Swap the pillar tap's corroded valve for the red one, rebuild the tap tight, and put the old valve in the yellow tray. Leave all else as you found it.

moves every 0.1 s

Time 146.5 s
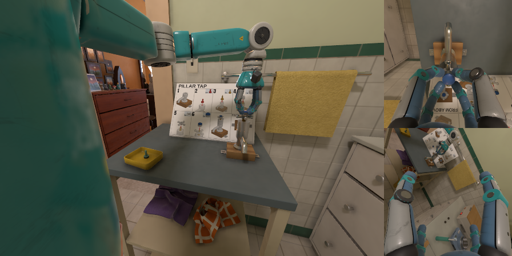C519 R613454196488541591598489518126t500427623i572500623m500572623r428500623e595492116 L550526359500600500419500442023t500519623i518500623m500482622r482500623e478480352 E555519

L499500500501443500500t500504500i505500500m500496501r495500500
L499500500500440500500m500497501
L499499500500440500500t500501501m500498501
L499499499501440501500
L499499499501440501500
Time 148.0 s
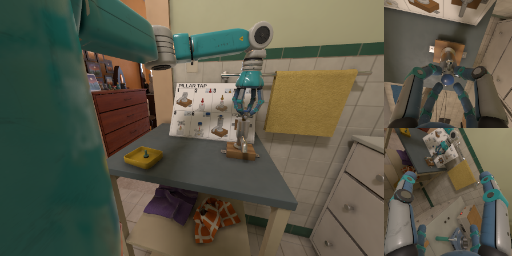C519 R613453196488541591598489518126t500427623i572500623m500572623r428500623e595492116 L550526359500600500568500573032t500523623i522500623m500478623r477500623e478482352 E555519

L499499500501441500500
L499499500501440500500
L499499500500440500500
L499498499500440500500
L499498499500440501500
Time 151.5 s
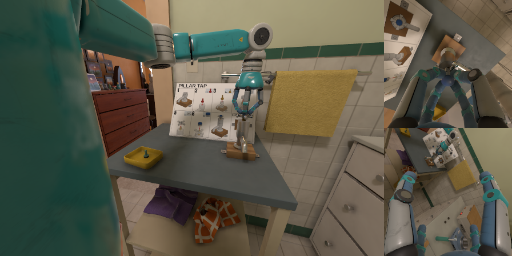C519 R613453196488541591598489518126t500427623i572500623m500572623r428500623e595492116 L550527359500600500584500445015t500514622i514500622m500486622r486500622e478481352 E555519

L500496500499560500500
L500497499499560500500
L500497499500560500500
L500497499500560500500
L500497499499560500500
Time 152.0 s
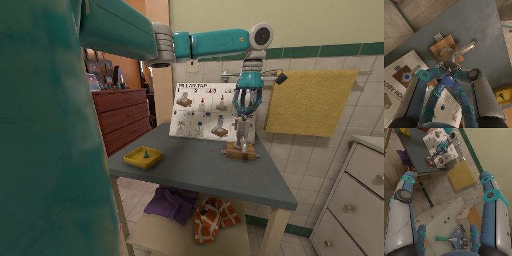C519 R613453196488541591598489518126t500427623i572500623m500572623r428500623e595492116 L549527359500600501487501401015t500514622i514500622m500486622r486500622e478481351 E555519

L500497499499560500500
L500497499499560499500
L500497499499556499500
L500497499500535500500
L500496499500513500500
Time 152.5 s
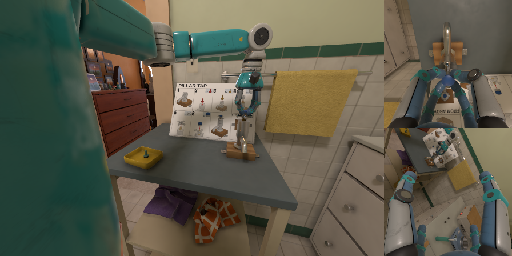C519 R613453196488541591598489518126t500427623i572500623m500572623r428500623e595492116 L550527359500600500411500454015t500515622i514500623m500486622r486500622e478480352 E555519

hold
hold
Lt500489494i482500490m500515491r517500490
L500497499500499500500t500496498i494500497m500505497r506500497
Lt500501500i501500500m500499500r499500500
L500497499501495500500t500502500i502500500m500498500r498500500
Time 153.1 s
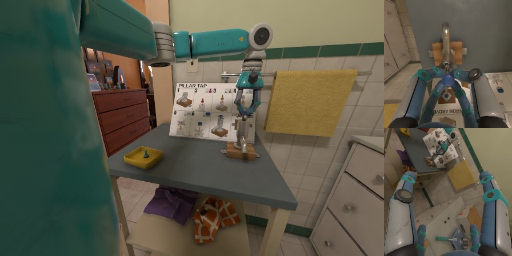C519 R613453196488541591598489518126t500427623i572500623m500572623r428500623e595492116 L550527360500600500410500456018t500516623i516500623m500485622r485500623e478480352 E555519

L500497499501475500500t500503500i503500500m500497500r497500500
L499498499500453500500t500503500i504500500m500496500r497500500
L499499500500442500500t500505500i506500500m500495501r495500500
L499500500500440501500t500504500m500495501r494500500
L499499499500440501500r496500500
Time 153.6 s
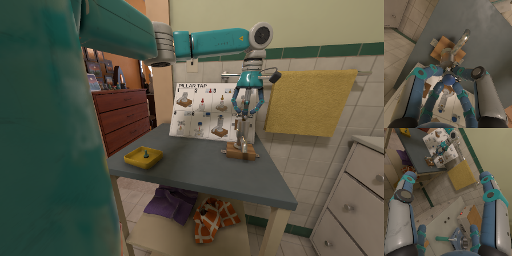C519 R613453196488541591598489518126t500427623i572500623m500572623r428500623e595492116 L550526360500600500471500404029t500522623i521500623m500480623r479500623e478480352 E555519

L499499499501440500500r498500500
L499499500501440500500
L499499500501440500500m500499500
L499499500501441500500
L499499500501441500500
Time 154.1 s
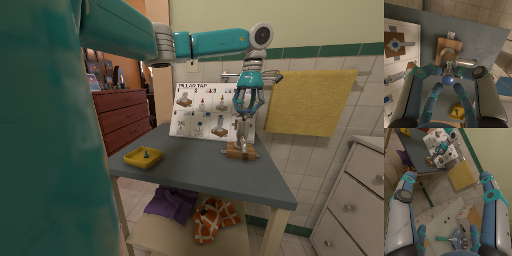C519 R613453196488541591598489518126t500427623i572500623m500572623r428500623e595492116 L550526359500600500573500432032t500523623i523500623m500477623r477500623e478481352 E555519

L499498500500440500500
L499498499500440500500
L499499499501440500500
L500499499501440500500
L500498500500440500500
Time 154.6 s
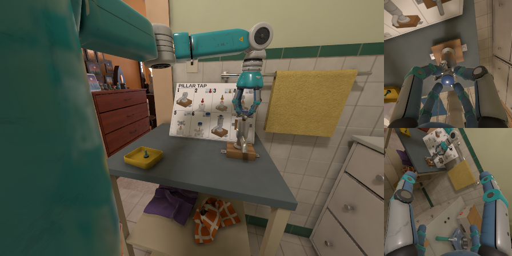C519 R613453196488541591598489518126t500427623i572500623m500572623r428500623e595492116 L550526359500600500593500536032t500523623i523500623m500477623r477500623e478481352 E555519

L499498500500440500500e502504500
L499498499501441500500
L499499499501441501500
L500498500500440500500
L500498500500440500500
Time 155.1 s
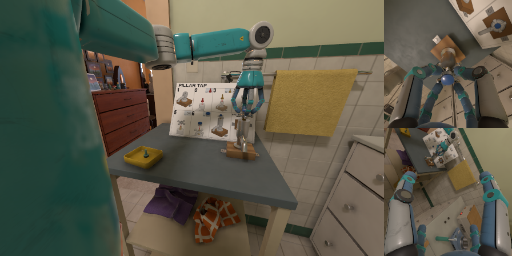C519 R613453196488541591598489518126t500427623i572500623m500572623r428500623e595491116 L550526359500600500509500600032t500523623i523500623m500477623r477500623e478482351 E555519

L499499500501440500500
L499499499501440500500
L499499499500440500500
L499499500500444500500
L499499500500465500500
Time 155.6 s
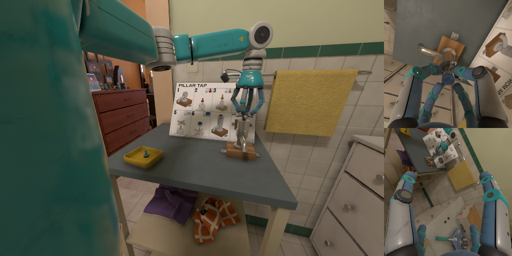C519 R613453196488541591598489518126t500427623i572500623m500572623r428500623e595491116 L550526360500600500415500553032t500523623i523500623m500477623r477500623e478483351 E555519

hold
hold
L499498499500500500500
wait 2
Lt500496500i496500500m500504500r504500500
Lt500490500i490500500m500505500r510500500
L500499500500499500500i493500500m500505500r510500500
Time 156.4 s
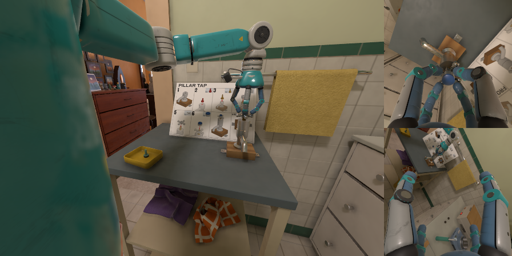C519 R613453196488541591598489518126t500427623i572500623m500572623r428500623e595492116 L550526359500600500410500543026t500519623i520500623m500479623r480500623e478483351 E555519

Lt500495500i495500500m500505500r506500500
Lt500501500i499500500m500505500r504500500
L500498499t500499499r502500499
L500498499500501500500t500490495i488500494m500511494r513500493
L499499499500505500500t500482491i477500487m500519488r523500486
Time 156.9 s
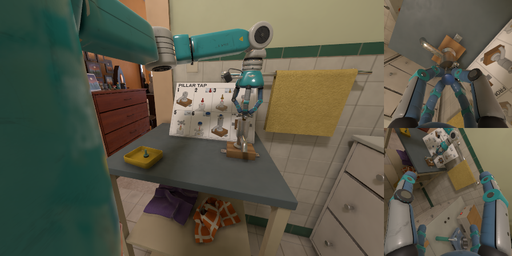C519 R613453196488541591598489518126t500427623i572500623m500572623r428500623e595491116 L550526359500600500410500543018t500516623i516500624m500485623r485500624e478483351 E555519

L499498499500524500500t500480489i474500484m500522485r525500484
L500497499500544500500t500482490i476500485
L500497499500553500500r525500484
L500496499500555499500t500482489i476500484m500522486
L500496499499556499500t500480488i473500482m500524484r527500482
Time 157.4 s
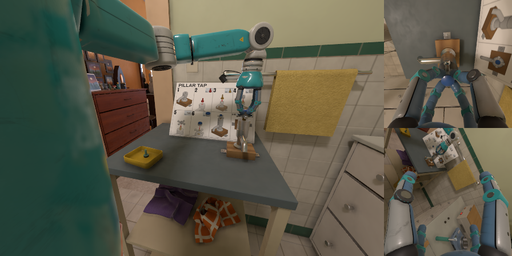C519 R613453196488541591598489518126t500427623i572500623m500572623r428500623e595491116 L550526359500600500463500593015t500514623i515500623m500486622r487500623e478483351 E555519

L500497500499556500500
L500496500500556500500
L499496499500556499500
L499496500499556499500
L500497500499555500500
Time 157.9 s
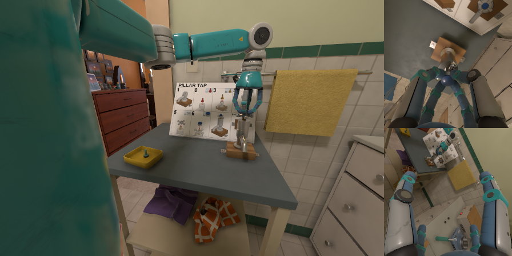C519 R613453196488541591598489518126t500427623i572500623m500572623r428500623e595491116 L550526359500600500562500578015t500514623i514500623m500486622r487500623e478482351 E555519

L500497500500555500500
L500496500500556500500
L500497500499556500500
L500497500499556500500
L500497500500556499500
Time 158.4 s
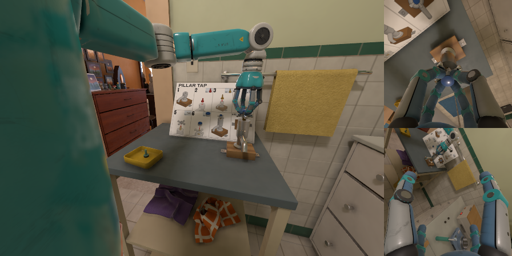C519 R613453196488541591598489518126t500427623i572500623m500572623r428500623e595491116 L550527359500600500599500486014t500513623i514500622m500486622r486500623e478481352 E555519

L500497500500556499500
L500497500500555500500
L500497500500555500500
L500497500499556500500
L500497500499557500500
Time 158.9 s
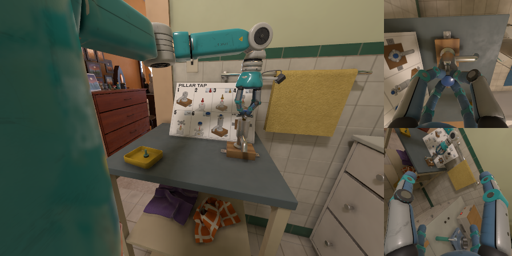C519 R613453196488541591598489518126t500427623i572500623m500572623r428500623e595491116 L550526359500600500538500408015t500514623i514500622m500486622r486500623e478481352 E555519

L500497500500557500500
L500497500500555499500
L500497500500547500500
L500497500500537500500
L500498500500522500500t500481488m500526483r529500480
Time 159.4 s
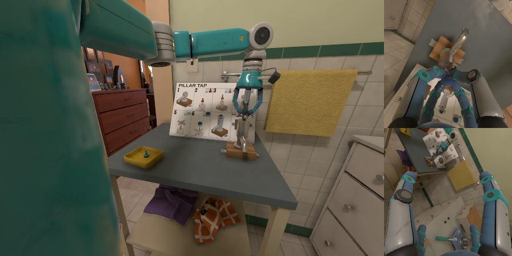C519 R613453196488541591598489518126t500427623i572500623m500572623r428500623e596492116 L549526359500600500452500412015t500513623i514500623m500485622r486500623e478480352 E555519

hold
hold
L501497500500515499500
L501497500500530499500
L500497500500535500500
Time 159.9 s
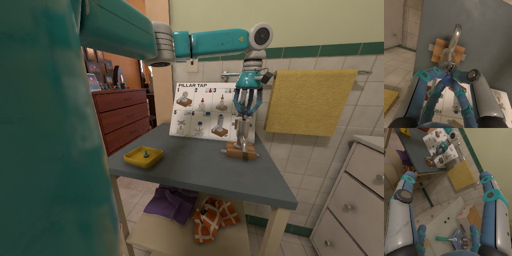C519 R613453196488541591598489518126t500427623i572500623m500572623r428500623e595491116 L550527359500600500429500429014t500514623i514500622m500486622r486500623e478480352 E555519

L500496499500534500500m500524484
L500497499500527500500
L500497499500518499500
L500497499500510500500
hold
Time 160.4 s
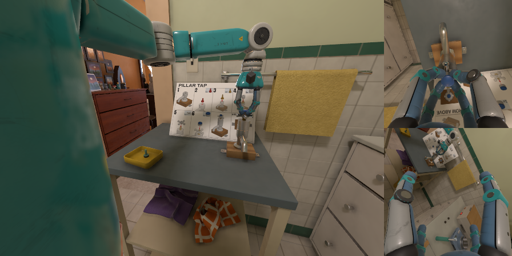C519 R613453196488541591598489518126t500427623i572500623m500572623r428500623e596491116 L549526359500600500407500462016t500514623i515500623m500485622r486500623e478480352 E555519

hold
L501497499500501499500t500485492i479500487m500520489r522500486
Lt500495498i492500497m500507497r508500496
Lt500501500i501500500m500499500r499500500
L502495499500500500500t500502500i501500500m500498500r498500500
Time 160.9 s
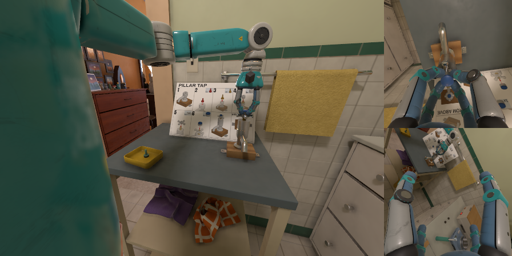C519 R613453196488541591598489518126t500427623i572500623m500572623r428500623e596491116 L549526360500600500407500463018t500515623i516500624m500483623r485500623e478480352 E555519

L501485499t500503500i502500500m500497500r497500500
L499474499501498499500t500503499i503500499m500496500r497500499
L495470496504492495500t500511499i512500500m500488500r487500499
L491473493507485491500t500519500i519500500m500480500r480500500
L489480492508480488500t500518500i519500500r481500500
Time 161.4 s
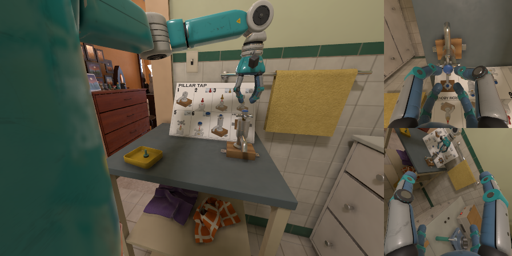C519 R613453196488541591598489518126t500427623i572500623m500572623r428500623e595492116 L548515358507600506412509453040t500526623i526500623m500473623r474500623e473475353 E555519

L489486491508479486500t500512500
L489488491507479484500
L489488491506479483500m500498500
L489489490505479482500
L489489490504479482500
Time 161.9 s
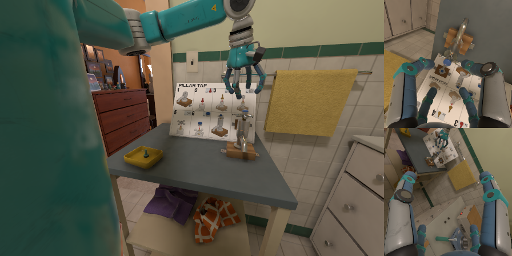C519 R613453196488541591598489518126t500427623i572500623m500572623r428500623e595492116 L543508354530592526444539427063t500538623i539500623m500462623r462500623e457472355 E555519

L490489491503480481500
L491490492502483482500
L494494495501490489500
hold
hold
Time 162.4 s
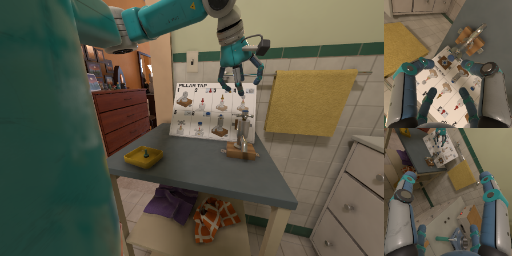C519 R613453196488540591598489518126t500427623i572500623m500572623r428500623e596492116 L540504351544582537474551418063t500538623i539500623m500462623r462500623e449471355 E555519

L499499500
hold
L499498499
hold
hold
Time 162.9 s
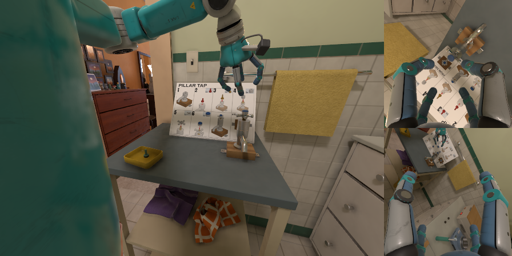C519 R613453196488541591598489518126t500427623i572500623m500572623r428500623e595492116 L540504351544582537474551418063t500538623i539500623m500462623r462500623e449471355 E555519

hold
hold
hold
hold
hold
